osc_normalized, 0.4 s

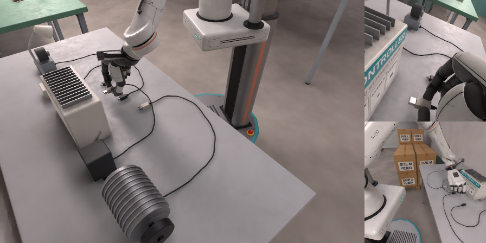R 587 310 899, 24 7 -97, 30 -95 1, 2, tips 25 50 154, 26 83 156, 9 64 89, -14 60 80, -31 59 73. Base. Camera 543 1059 1457, -20 -67 -71, -96 29 0

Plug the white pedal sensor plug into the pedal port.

[0.101, -0.139, 0.005, -0.002, 0.002, 0.010, 1.00, 0.000, 0.000, 0.000, 0.000, 0.000, 0.000, 0.000, 0.000, 0.000, -0.006, 0.009, -0.002, 0.000, 0.000, 0.000, 0.000, 0.000, 0.000]
